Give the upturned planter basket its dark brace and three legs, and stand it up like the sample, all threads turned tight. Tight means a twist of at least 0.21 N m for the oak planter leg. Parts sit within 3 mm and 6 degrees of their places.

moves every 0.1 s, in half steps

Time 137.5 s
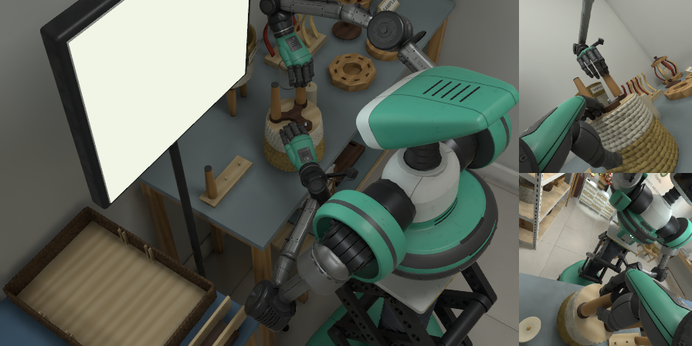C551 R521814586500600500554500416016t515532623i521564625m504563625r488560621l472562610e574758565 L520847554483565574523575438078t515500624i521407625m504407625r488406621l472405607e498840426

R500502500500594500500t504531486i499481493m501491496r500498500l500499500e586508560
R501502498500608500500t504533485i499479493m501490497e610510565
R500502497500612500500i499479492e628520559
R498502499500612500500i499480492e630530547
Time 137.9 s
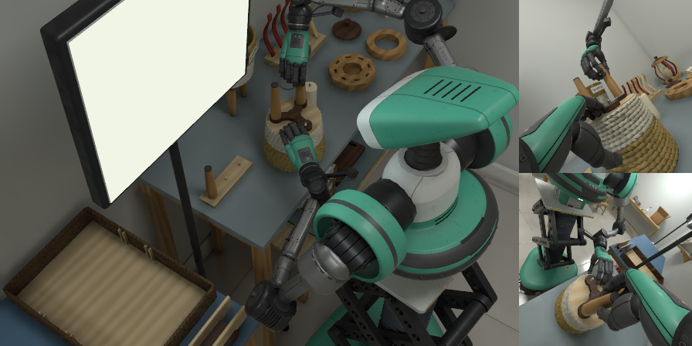C551 R522813586501600500471501404015t514533623i521563625m504563625r488558621l472561610e596760577 L520847554483565574523575439078t515500624i521407625m503407625r488406621l472405607e498840426

R497502500500612500500t505531486i499482493m500491496
R497502500500612500500t505528488i499483494m500492497 Lm501511500
R496502499500610500500t504526489i499484494 Li501501500
R496502499500604500500t504525490m501493497
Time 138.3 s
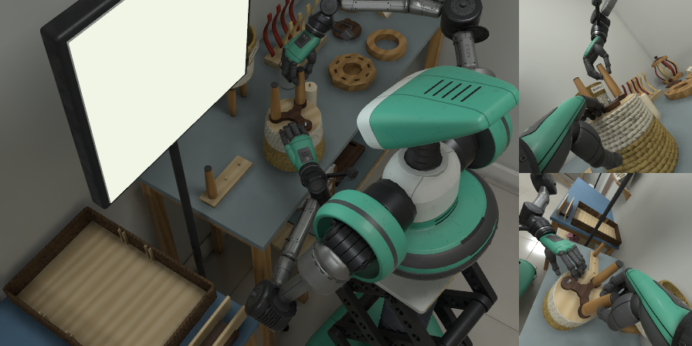C551 R521813586501600500410501457015t514533623i521564625m503563625r488558621l472561610e620761580 L520847554483565574523575439078t515500624i521407625m504407625r488406621l472405607e498840426

R494502500500596500500t504524491i499485495e551456480
R494502500500588500500
R496502502501582498500i499486495m501494498
R496502502501580498500e495446475
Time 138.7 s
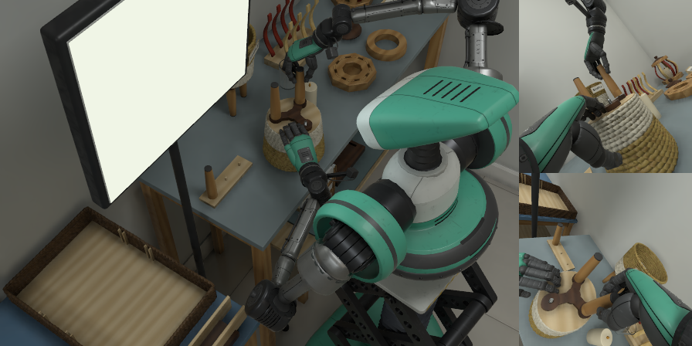C551 R521813586500600500401500512016t514532624i521563625m504563625r488558621l472561610e627750576 L520847554483565574523575439078t515500624i521407625m504407625r488406621l472405607e498841426

R496502502501580498500e485464484
R497502503501584498500e476488498 Li500501501m500511501
R497502503501588498500e462506507
R497502503501598498500e440518512
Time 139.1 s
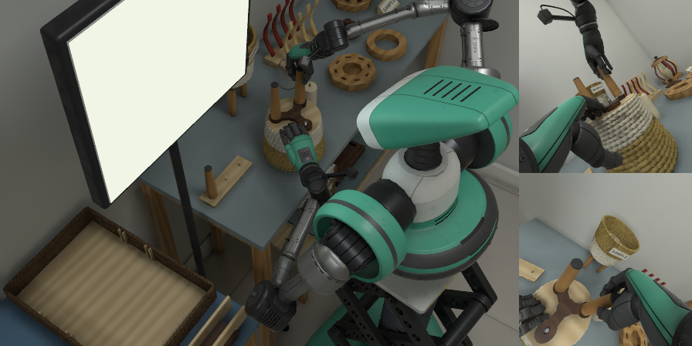C551 R521813585500600500432500574016t514533624i521564625m504564625r488558621l472561610e623747574 L520847554483565574523575439078t515500624i521406626m504406626r488406621l472405607e498840426

R496502505501608498500
R496502505500614497500t504525490i499484495m500492497 Li500502500m499512499
R497502503500614497500
R499502504501612496500
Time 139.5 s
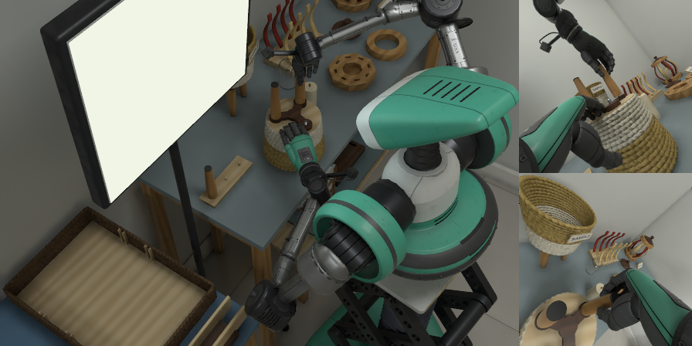C551 R520813586499600499499500600016t514532624i521564625m504563625r488558621l472561610e604745572 L520847554483566574523575438078t515500624i521406626m504406626r488406621l472405607e498841426

R500502506501612496500e401506471
R502504504500614497500t504524491i499486495m501494498e406508465 Li500502500
R502502504500614497500
R503502503500612497500t504523491
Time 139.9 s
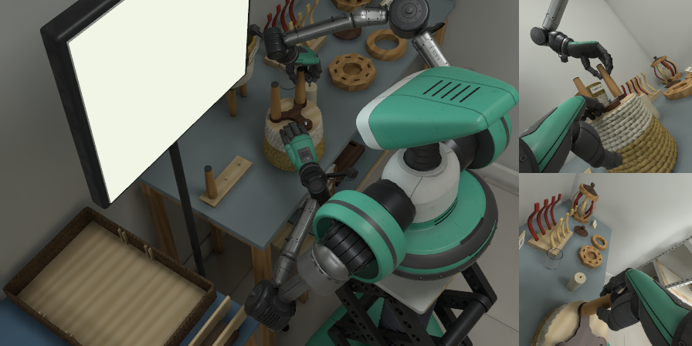C551 R520813586499600500573500568016t514532624i521563625m504563625r488558621l472561610e584748566 L520847554483566574523575438078t515500624i521406625m504406626r488406621l472405607e497841426

R502504501500612497500i500487495e439544482
R504504501498612499500t504522492i500487496e443532478
R503504500498602499500t505522492e452516470
R501502498498560499500t505524491i499487495m500493497 Lm499513499
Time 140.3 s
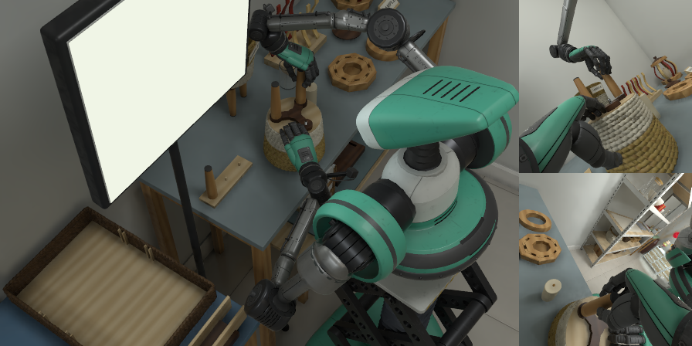C551 R521814587500600501599500488016t514532624i522563625m504563625r488558621l472561610e573754561 L520847554483566574523575438078t515500624i521407625m504406626r488406621l472405607e497840426

R500502500497520500500 Li499502500
hold
hold
R500502500498498499500t504518494i499489497m500495498 Li500502500
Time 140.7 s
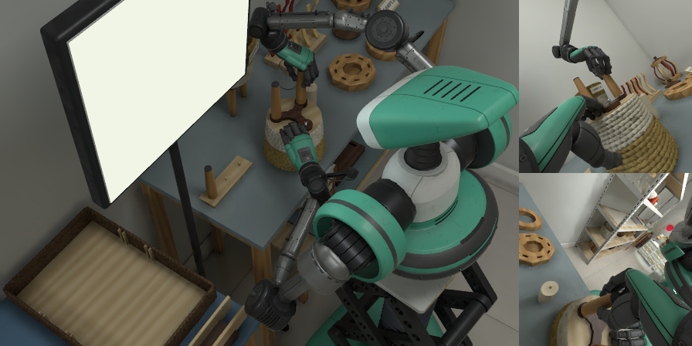C551 R521814587500600500599500485016t514532624i521563625m504563625r488558621l472561610e572754561 L520847554483566574523575438078t515500624i521407625m504406625r488406621l472405607e498840426

R499502502498494499500t501505498i500497499m500498499
R499502502500482500500t500499500i500501500m500501500r500501500l500501500
R499502502499466502500t500498500i500501500m500501500r500502500l500502500e510478495
R499502502497434500500t500498500i500502500m500502500r500503500l500503500
